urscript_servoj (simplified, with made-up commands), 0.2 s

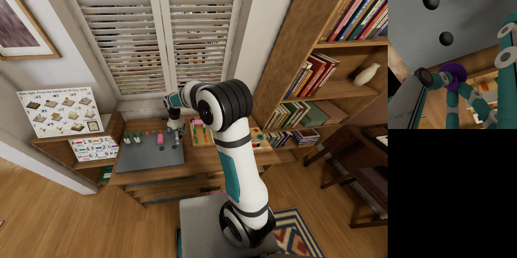R joints -22 28 99 -1 54 97, 569 204 170, 0 -2 -100, 27 -96 2, 13, tips 0 -14 146, 97 -32 142, 8 12 147, -8 12 146, -90 -29 145. Torso joints 644. Base. Head -8 48. Camera 20 177 814, 66 -10 -74, -14 -99 0
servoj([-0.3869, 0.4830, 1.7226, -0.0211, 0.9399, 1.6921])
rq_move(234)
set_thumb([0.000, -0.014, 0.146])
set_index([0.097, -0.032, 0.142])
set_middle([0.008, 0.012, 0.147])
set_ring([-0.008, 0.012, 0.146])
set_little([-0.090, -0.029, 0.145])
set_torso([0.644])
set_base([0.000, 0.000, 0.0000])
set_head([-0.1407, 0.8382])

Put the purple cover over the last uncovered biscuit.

servoj([-0.3027, 0.4288, 1.7473, -0.0225, 0.9700, 1.5913])
rq_move(255)
set_thumb([0.000, 0.006, 0.135])
set_index([0.100, -0.033, 0.140])
set_middle([-0.003, -0.005, 0.136])
set_ring([0.001, -0.001, 0.136])
set_base([0.000, 0.000, 0.0002])
